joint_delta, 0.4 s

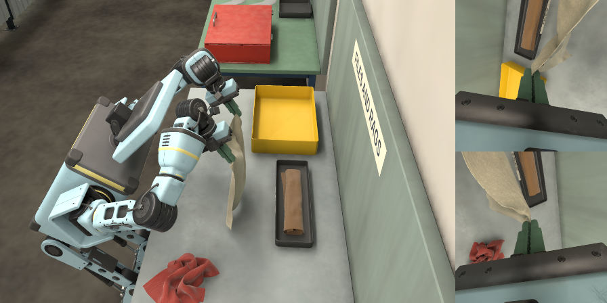R joints 154 24 -69 88 87 -111 -27, 535 -118 336, 53 0 -85, 85 0 53, 2. L joints 161 27 -78 88 94 -104 -27, 537 125 334, 52 0 -85, -85 -1 -52, 2. Torso joints 296. Base. Camera 655 -1167 1276, -9 75 -65, 99 10 -3

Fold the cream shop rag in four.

R500500500500500500500498 L500500500500500500499498
